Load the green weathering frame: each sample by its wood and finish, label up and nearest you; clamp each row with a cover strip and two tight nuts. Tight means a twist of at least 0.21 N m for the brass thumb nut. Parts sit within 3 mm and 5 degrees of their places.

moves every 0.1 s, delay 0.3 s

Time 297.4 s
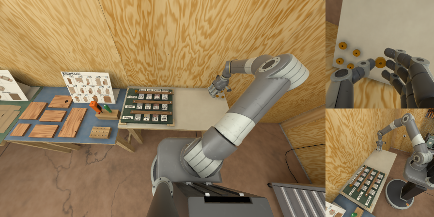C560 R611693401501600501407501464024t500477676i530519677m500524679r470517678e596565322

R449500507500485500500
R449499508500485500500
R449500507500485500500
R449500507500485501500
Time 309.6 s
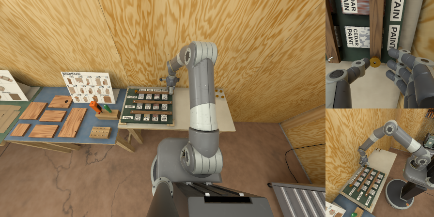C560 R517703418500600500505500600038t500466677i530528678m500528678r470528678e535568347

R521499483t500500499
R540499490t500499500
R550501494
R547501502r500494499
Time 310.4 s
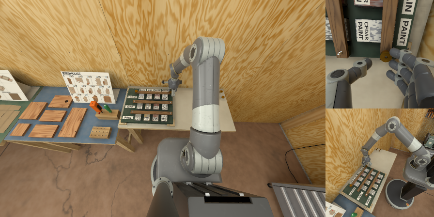C560 R531703412500600500505500600036t500470676i530530678m500529678r470527678e543564344

R469500507
R469499501
R466499500t500505499
R468500493t500507499
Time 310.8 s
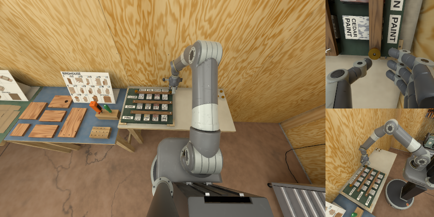C560 R524703418500600499505501600037t500467676i530528678m500528678r470528678e539568347

R476501485t500503499
R496499482t500501500
R515499484
R527500491
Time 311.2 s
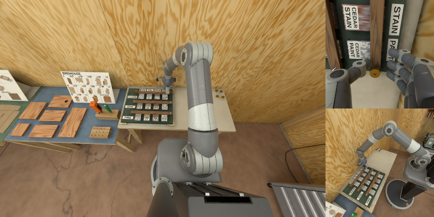C560 R510703415500600500505500600035t500470676i530528678m500528678r470528678e531567345

R535501494r500495499
R536500496r500491499
R538501497
R533501503m500490498r500499500
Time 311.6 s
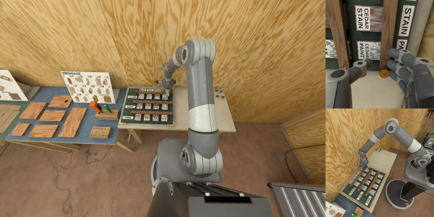C560 R518703411500600501504499600039t500470676i530528678m500533679r470532678e536563343

R527501510m500495499
R505501516i500493499m500499500
R484500519i500497499
R472500514i500499500m500501500e487511507
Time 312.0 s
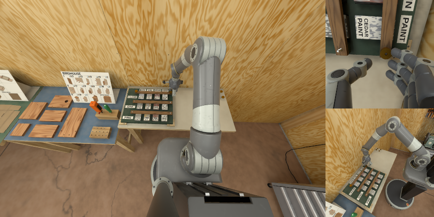C560 R530703412500600500505500600035t500470676i530532679m500528678r470527678e543564344

R469500507e485507504
R469499501i500501500e483503501
R465500500e482501500
R468501493t500506499e483498498
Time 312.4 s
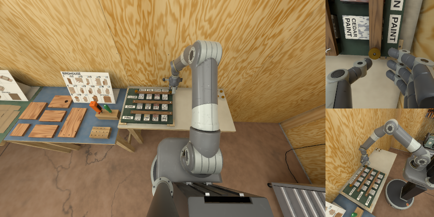C560 R524703418500600499505501600037t500468676i530527678m500528678r470528678e539568347

R477500485t500503499e487493495
R496498482t500501500e498489493
R514499484
R527500490
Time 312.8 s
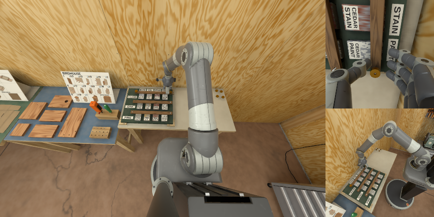C560 R511704415500600500505500600035t500470676i530528678m500528678r470528678e532567345

R536501494
R537501496r500490498
R538501497r500495499
R534501503m500490498r500499500
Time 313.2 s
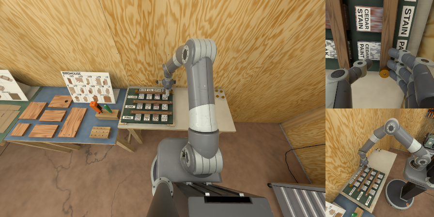C560 R518703411500600501504499600040t500470676i530528678m500533679r470532679e537563343

R528501511m500494499
R508502516i500493499m500498500
R484500518i500497500m500500501
R471499506i500499500m500501500
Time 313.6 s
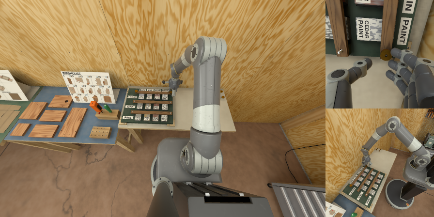C560 R530703412500600500505500600035t500470676i530532679m500528678r470527678e544564344

R471500492m500501500
R483499491
hold
hold
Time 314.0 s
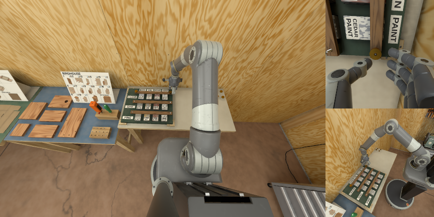C560 R522703415500600500505500600035t500470676i530528678m500528678r470528678e539566345

hold
R500500499500494500500
R501499499500486500500
R501500500500476500500
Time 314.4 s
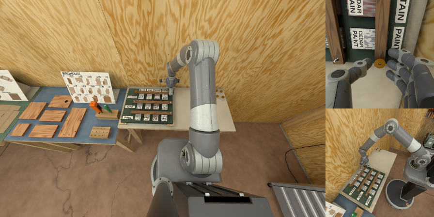C560 R520703414500600500505500600035t500470676i530528678m500528678r470528678e537566345

R501500500500468500500
R500500500500461500500
R500499500500457500500
R501500501500455500500
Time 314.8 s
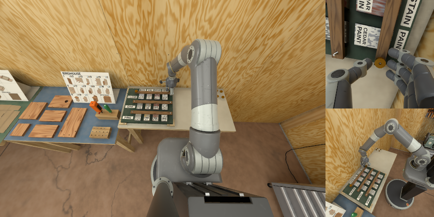C560 R521703414500600500471500596035t500470676i530528678m500528678r470528678e541566345

R501500500500455500500
R501501500501459502500
R501501500502463505500
R503501500502471506500
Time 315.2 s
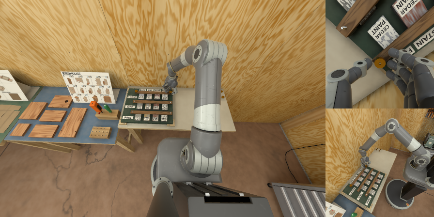C560 R521703414500600500417500556035t500470676i530528678m500528678r470528678e547567346

R503501500501481505500
R501501499500491503500e516506500
hold
R500501500500500501500
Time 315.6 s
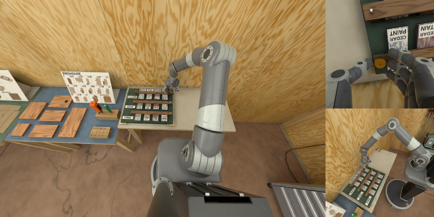C560 R521704414493600501402493517035t500470676i530528678m500528678r470528678e557569346

hold
hold
R500499500t500504500i500496500m500496500r500496500
Rt500505500i500495500m500495500r500495500
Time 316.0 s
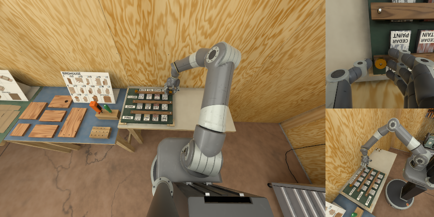C560 R522704414491600501401491512035t500470676i530528678m500528678r470528678e560571346

Rt500505500i500495500m500495500
Rt500505500i500495500m500499500r500495500
Rt500505500i500495500r500495500
Rt500505500i500495500
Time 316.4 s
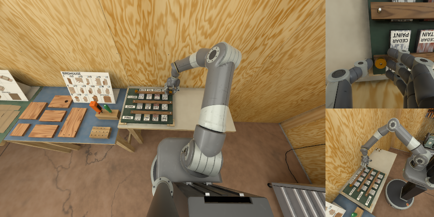C560 R522704414491600501401491512029t500473676i530524678m500525678r470524678e560570346

Rt500505500i500495500r500495500
Rt500500499i500495500r500495500
Rt500499500i500495500r500495500
Ri500495500r500495500
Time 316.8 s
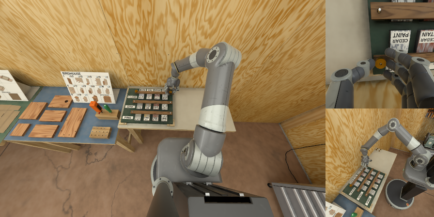C560 R522704414491600501401491512024t500478676i530519678m500525678r470519678e560570346

Ri500495500r500495500
Ri500495500r500495500
Ri500495500r500495500
Rt500501500i500499500r500498500
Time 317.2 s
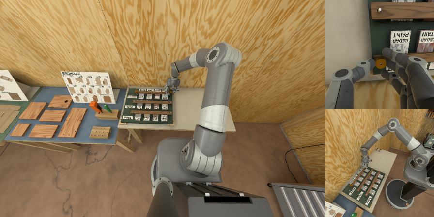C560 R522704414491600501401491512025t500477676i530513678m500526678r470514678e560570346

Rt500510496i500496498m500494498r500497498
Rt500519492i500492496m500489497r500493496
R500500500500501500500t500525488i500489494m500486495r500489494
R499500499500506500500t500523490m500485495r500491496
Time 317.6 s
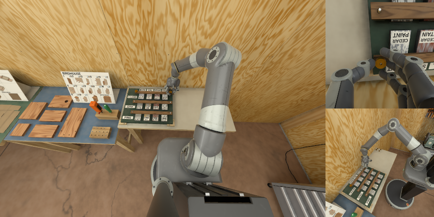C560 R522704414491600501401491512025t500477676i530509678m500526678r470509678e560570346

R498499499500512500500i500495498m500483495
R497499499500518500500
R497499499500521500500t500519491m500480494
R497499499500522500500i500499500
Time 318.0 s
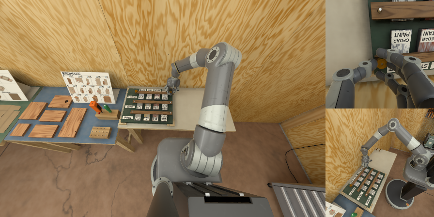C560 R522704414491600502402491518020t500483674i530499672m500527678r470499673e559570345

R497499500500523500500
R497499500500522499500
R496499500500521499500
R497499501500521500500
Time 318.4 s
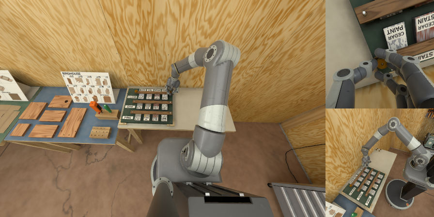C560 R522704414492600504415491551021t500484674i530497673m500527678r470498672e555567344

R497499501500521500500
R496499500500520500500
R495499499500519500500
R494499500500518500500t500519492m500479493r500499500
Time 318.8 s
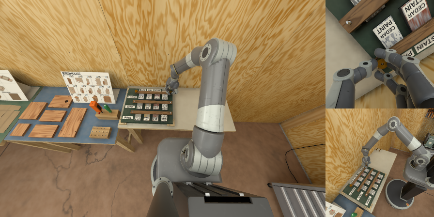C560 R522704414494600506431491572021t500484674i530497673m500528679r470498672e550565344

R494499500500517500500
R494499500500517500500
R493499501501516500500t500518492
R494499501501515500500
